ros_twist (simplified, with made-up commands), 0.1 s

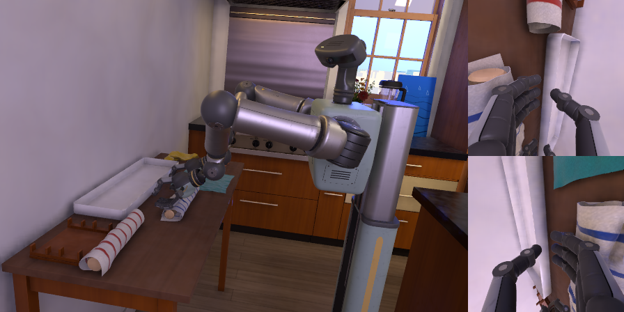R 647 -99 62, 82 -2 -57, -57 0 -82, 15, tips 0 -16 145, 23 16 147, 0 16 147, -23 16 147. L 646 73 63, 83 -2 -55, 55 0 84, 16, tips 0 16 145, 23 -17 147, 0 -17 147, -23 -17 147. Base. Camera 268 1154 545, 11 -96 -27, -99 -13 8

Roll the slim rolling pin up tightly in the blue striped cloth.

right_twist: {linear: {x: 0.046, y: -0.003, z: -0.001}, angular: {x: 0.00, y: -0.07, z: 0.04}}
right_gripper: {position: 0.017}
right_thumb: {thumb_x: 0.000, thumb_y: 0.000, thumb_z: 0.000}
right_index: {index_x: 0.000, index_y: 0.000, index_z: 0.000}
right_middle: {middle_x: 0.000, middle_y: 0.000, middle_z: 0.000}
right_ring: {ring_x: 0.000, ring_y: 0.000, ring_z: 0.000}
left_twist: {linear: {x: 0.048, y: -0.002, z: 0.002}, angular: {x: 0.00, y: -0.09, z: 0.01}}
left_gripper: {position: 0.017}
left_thumb: {thumb_x: 0.000, thumb_y: 0.000, thumb_z: 0.000}
left_index: {index_x: 0.000, index_y: 0.000, index_z: 0.000}
left_middle: {middle_x: 0.000, middle_y: 0.000, middle_z: 0.000}
left_ring: {ring_x: 0.000, ring_y: 0.000, ring_z: 0.000}
cmd_vel: {linear: {x: 0.000, y: 0.000}, angular: {z: 0.00}}
